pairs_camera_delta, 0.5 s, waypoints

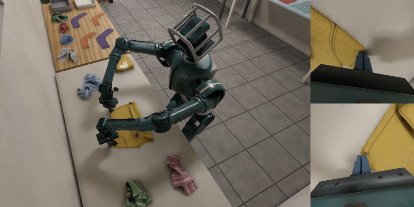R -302 46 1264, -1 64 76, 94 26 -21, 2. L -266 241 1102, -1 63 77, -90 34 -29, 2. Base. Camera 1879, 1 -64 -77

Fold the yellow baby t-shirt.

R: position x=+2 y=+2 z=+2 rotation rx=+0.1 ry=-0.3 rz=-0.5 grip=+1 | L: position x=+2 y=+1 z=+2 rotation rx=+0.0 ry=+0.2 rz=-0.2 grip=+1 | base forward=+0 left=+0 turn_left=+0.0
